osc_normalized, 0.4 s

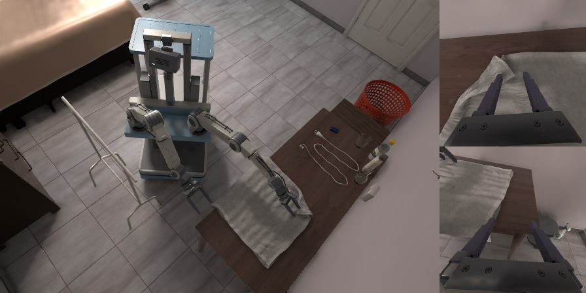R 811 244 178, 60 63 -50, 74 -67 4, 79. L 806 771 152, 43 64 -63, 79 -60 -7, 46. Camera 1267 171 1619, -50 9 -86, -1 99 11

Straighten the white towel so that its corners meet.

[0.000, 0.000, 0.000, 0.000, 0.000, 0.000, -0.97, -0.005, 0.036, -0.122, 0.012, 0.025, -0.008, 0.15]
